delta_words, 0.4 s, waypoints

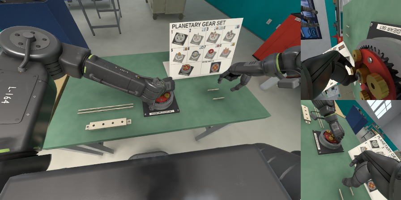R 302 301 266, 0 100 1, -67 -1 74, 25, tips 12 13 105, 12 66 106, 5 36 62, -9 33 55, -18 33 50. L 74 403 346, -12 70 70, -99 0 -16, 10, tips 13 -23 104, 13 -54 105, 6 -36 54, -8 -34 50, -18 -33 45. Base. Head -7 57. Camera 483, 0 84 54, 100 0 0

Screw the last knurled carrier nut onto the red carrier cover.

R right 0 tipaway 0 open 1t500500500i500500500m500501500r500500500l500500500 L up 1 near 1 cw 3 close 10t503470487i506529485m500499499r500499498l500499499 B500500500
